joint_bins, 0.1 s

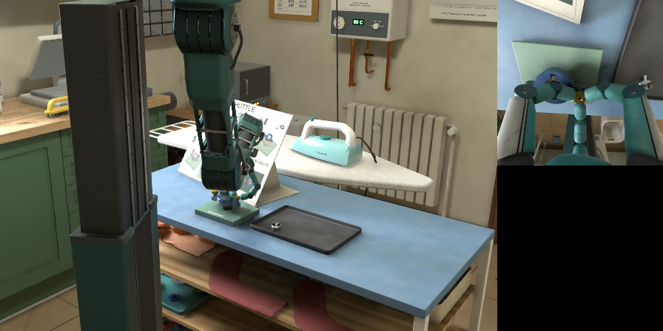R joints -86 14 90 25 -72 140, 68 435 59, 0 0 -100, 57 -82 0, 17, tips 0 -17 136, 15 8 135, -15 8 136. Torso joints 812. Base. Camera 307 -1081 691, -13 94 -32, 99 14 1

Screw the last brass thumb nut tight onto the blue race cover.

131 136 116 142 105 89 30 128 128 128 128 128 128 128 128 128 128 128 128 128
